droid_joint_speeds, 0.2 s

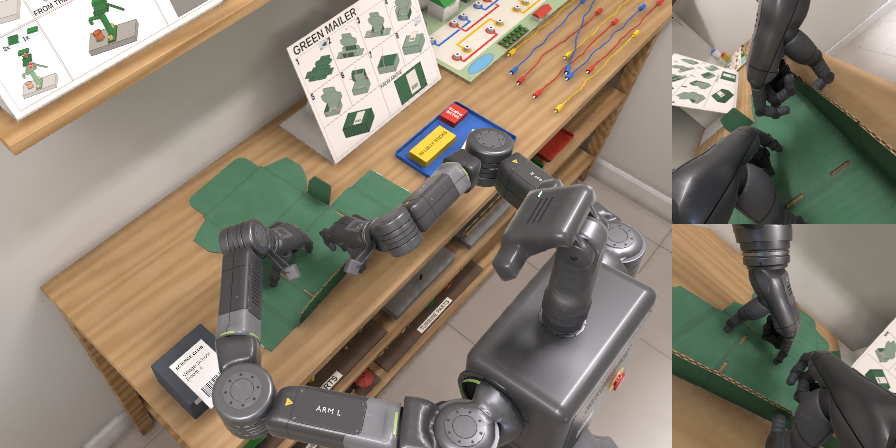R joints 89 19 -81 115 43 -100 88, 478 5 860, 6 0 -100, 100 -1 6, 24, tips 17 20 107, 16 74 108, 6 44 74, -10 40 66, -21 39 59. L joints 93 33 -85 79 112 -63 -49, 555 77 834, 2 -2 -100, -4 100 -2, 68, tips 15 11 123, 15 -99 125, 6 -44 74, -10 -40 66, -22 -39 59. Torso joints 185. Base. Camera -11 593 2018, 39 -45 -81, -74 -67 2

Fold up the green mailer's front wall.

[-0.02, 0.47, 0.10, 0.10, 0.22, 0.52, -0.70, 0.70, -0.004, -0.009, 0.000, 0.003, 0.010, 0.000, 0.000, 0.000, 0.000, 0.000, 0.000, 0.000, 0.000, 0.000, 0.000, 0.00, 0.00, 0.00, 0.00, 0.00, 0.00, 0.00, 0.45, 0.000, 0.000, 0.000, 0.000, 0.000, 0.000, 0.000, 0.000, 0.000, 0.000, 0.000, 0.000, 0.000, 0.000, 0.000, 0.000, 0.000, 0.000, 0.00]
